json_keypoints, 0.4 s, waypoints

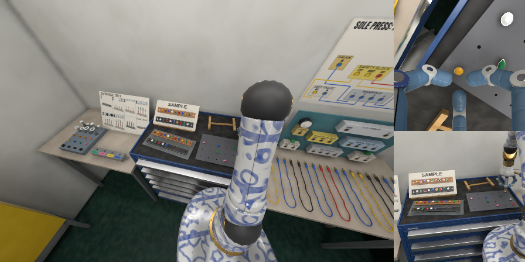R 432 -205 1005, -1 0 -100, 26 96 0, 21, tips 0 -19 133, 16 9 133, -16 9 132. Base. Camera 18 138 1605, 66 -11 -74, -17 -99 0
{"arm": {"points": [433.0, -205.7, 1125.5, 427.0, -225.0, 1005.4, 437.8, -185.2, 1005.5], "thumb": [0.0, -18.8, 132.8], "index": [16.1, 9.3, 132.6], "middle": [-15.9, 9.1, 132.5]}, "base": [0.0, 0.0, 0.000]}

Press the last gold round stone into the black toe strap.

{"arm": {"points": [432.8, -205.2, 1120.4, 427.0, -225.3, 1000.5, 437.9, -185.4, 1000.4], "thumb": [0.0, -18.2, 132.1], "index": [16.1, 9.2, 132.3], "middle": [-15.9, 8.9, 132.4]}, "base": [0.1, -0.2, 0.000]}
